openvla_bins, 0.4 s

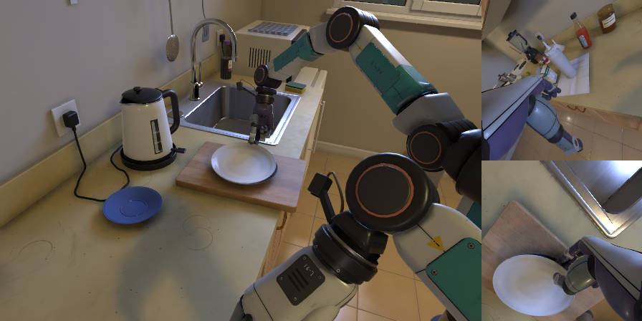R 36 -58 1046, -24 85 -46, 6 49 87, 13, tips 15 37 121, 24 65 123, 7 65 123, -8 29 68, -18 31 60. L 33 209 377, -5 84 55, 90 -20 39, 93, tips 15 10 122, 21 -103 119, 4 -105 123, -13 -106 119, -28 -102 98. Camera 1500, 5 -84 -55

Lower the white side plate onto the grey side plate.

128 125 133 128 128 128 45 128 126 128 128 128 128 127 129 129 128 130 133 128 129 133 128 128 128 128 128 128 255 128 128 128 128 128 128 128 128 128 128 128 128 128 128 128
